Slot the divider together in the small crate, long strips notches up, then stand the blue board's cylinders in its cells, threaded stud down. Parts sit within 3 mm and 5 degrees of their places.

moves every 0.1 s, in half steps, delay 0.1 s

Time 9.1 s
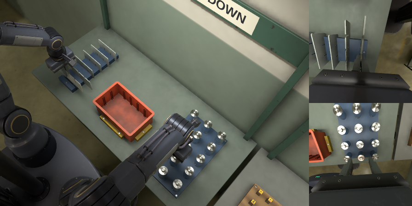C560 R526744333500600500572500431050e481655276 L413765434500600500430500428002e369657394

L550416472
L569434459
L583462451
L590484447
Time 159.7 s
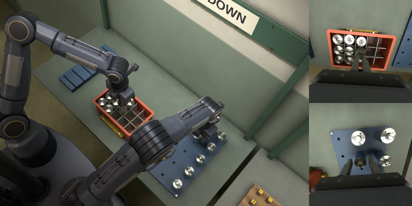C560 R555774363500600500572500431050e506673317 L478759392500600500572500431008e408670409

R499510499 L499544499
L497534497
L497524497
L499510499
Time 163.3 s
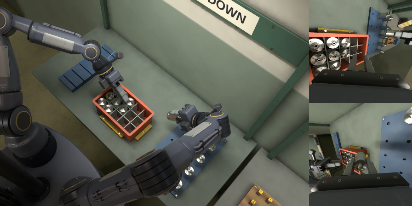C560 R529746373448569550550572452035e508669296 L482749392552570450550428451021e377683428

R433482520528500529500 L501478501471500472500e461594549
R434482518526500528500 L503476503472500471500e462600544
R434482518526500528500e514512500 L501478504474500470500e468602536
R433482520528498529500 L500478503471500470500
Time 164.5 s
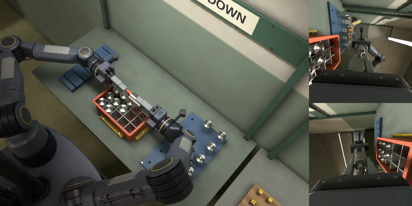C560 R493737384428501570501600500035e518679294 L483737394572500431500400500021e362738443

hold
hold
hold
L507498487
L516498479
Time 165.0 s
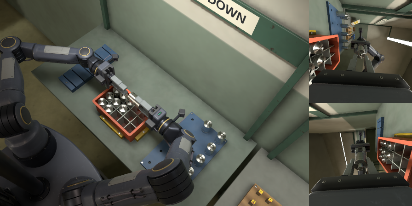C560 R493737384428500570500600500035e518679294 L483737394572500431500400500021e363738443

L520498478
L516500482
L512500486
L509498489
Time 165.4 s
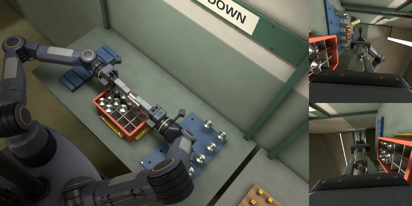C560 R493737384428500570500600500035e518679294 L487737390572500431500400500021e367738444

hold
L502498496
L500498497499500499479
hold
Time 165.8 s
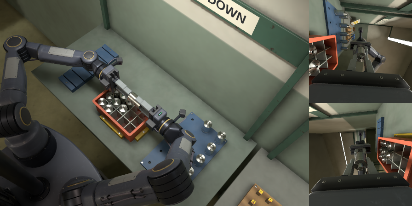C560 R494737384428500570500600500035e518679293 L487737390572500431500400500021e368738444

hold
L499498496
hold
hold
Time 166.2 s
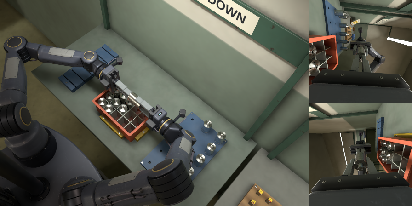C560 R494737384428500570500600500035e518679293 L487737390572500431500400500008e368738444

hold
hold
R496498501500500500515
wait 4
R499500499
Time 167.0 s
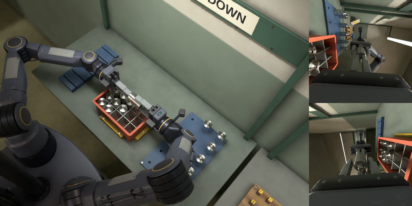C560 R493737384428500570500600500050e518679294 L488737389572500431500400500008e368738444

R504500493 L494498503501500501500
R515500483 L486498511
R530502477496500496500 L481500512507500507500
R549510473488500487500 L483504502515500513500
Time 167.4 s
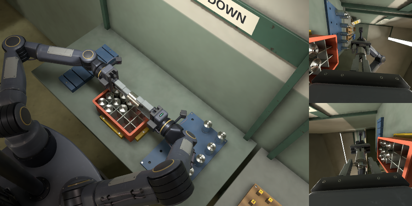C560 R496737382428501570501600499050e518678292 L485737391572503431503400498008e366735444

R559516477482500478500 L487506493523500522500
R563522487477500473500 L489508488525500526500
R558524497472500471500 L489508488526500528500
R555524500472500471500 L488508490526500528500
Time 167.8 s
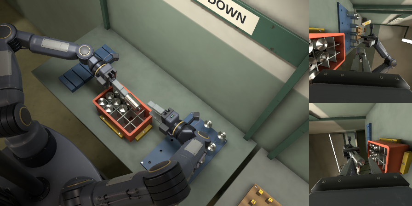C560 R507741379430521568516598486050e516676291 L483739390570524433517403483008e365719443

R557524499472500471500 L488506490528500529500
R557524496472500471500 L488506490528500529500
R557522496472500471500 L488506490526502528500e525410457
R555522497472500471500 L486506491526500528500e527420455
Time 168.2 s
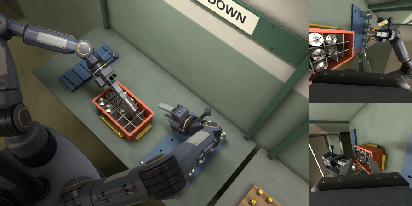C560 R521747378438551560537586465050e513673296 L481741388560554441539416463008e370690433

R557522499471500470500 L486506491526500528500e528424451
R560522496471500470500 L486506491528500526500
R561522494473500468500 L486506491526500528500
R558520494474500470500 L485504493526500528500
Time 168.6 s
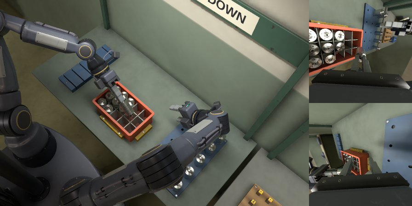C560 R534752378451574547553568449050e511672302 L478743386548575454554434448008e376675422

R558520497472500471500 L483504494528500529500
R560520496472502471500 L483504494529500528500
R561520494472502471500 L485502493528500526500
R560518493474500470500 L483502494526500528500
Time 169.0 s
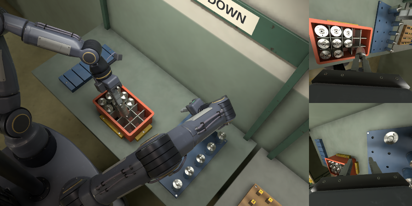C560 R546756377468590531564544438050e511674310 L475744385531590470565457437008e383667413

R560518493471500470500 L483502494528500529500
R561516494471500470500 L483502494528500529500
R558516494472500471500 L483502494525500526500
R555514494477500473500 L485506495523500525500
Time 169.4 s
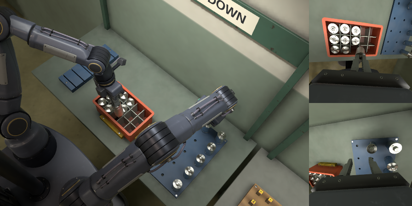C560 R557759376485598514571520432050e510676317 L473745384514598487571481432008e390664409

R545510495481500477500 L489512497519500520500
R530506497485500484500 L493520498514500514500e538510502
R517502498490500490500 L494518500508500509500
L496508498
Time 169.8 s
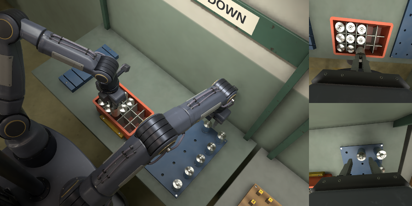C560 R566762375499600501572501431050e509680325 L471748384501600499572499431008e398665407

hold
hold
hold
R499512499 L497510500
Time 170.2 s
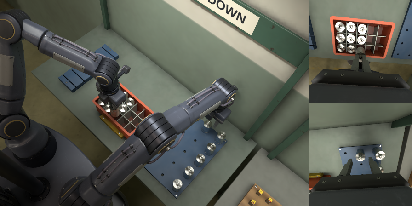C560 R567762375500600500572500431050e509680326 L471749384500600500572500431008e400665407

R499526499 L496522498
R499546499 L497532497
R499556499 L499536499
R499552499 L499544499
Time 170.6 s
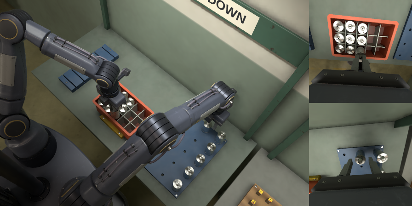C560 R567768375500600500572500431050e510681327 L471754384500600500572500431008e401666408

R499536499 L497548500
R497518500 L497546497
L499540499
L499528499
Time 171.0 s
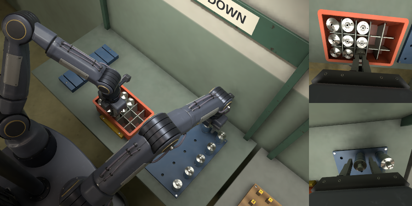C560 R567775375500600500572500431050e512684328 L471764384500600500572500431008e405669409

L497516500
L497506500
hold
hold
R499498499500500500460 L497502500500500500510
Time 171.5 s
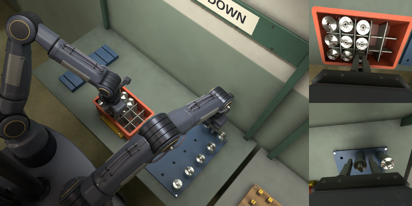C560 R567775375500600500572500431050e512684328 L471767384500600500572500431008e407670410

R499498499500500500460 L497502500500500500505
R499498499500500500460
hold
R497498500500500500460
R497498500500500500490
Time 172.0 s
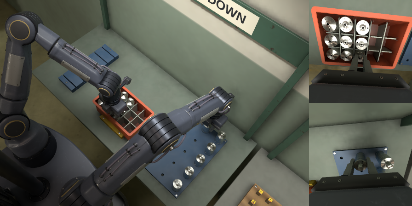C560 R567775375500600500572500431035e512684328 L471767384500600500572500431014e407670410

R497498500500500500490
R497498500500500500490
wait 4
R497484500501500501500 L496488501500500500500
R497468500504500504500 L497474500499500499500
R496444501512500510500 L500458497490500490500e462492506
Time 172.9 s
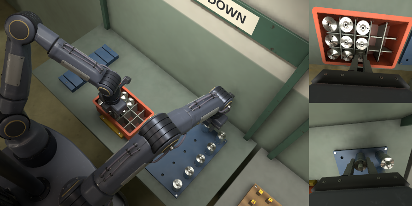C560 R567772375499600501572502431035e512684327 L471764384501600499572499431013e405669410

R491426503518500519500 L503452497482500481507e442492514
R490412504523500525500 L506458500475500474500e434498521
R484412507526500528500 L510472504474500472500
R469430508528500529500 L513480507472500471500
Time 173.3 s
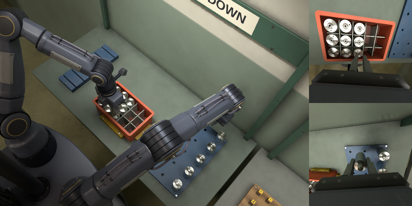C560 R565756376483597516570523433035e514681320 L472756384517597484570477432018e393668413

R450450509528500529500 L513482507472500471500
R432466507528500529500 L511482506472500471500
R422478508528500529500 L511482506472500471500
R418484509528500529500 L511482506471500470500
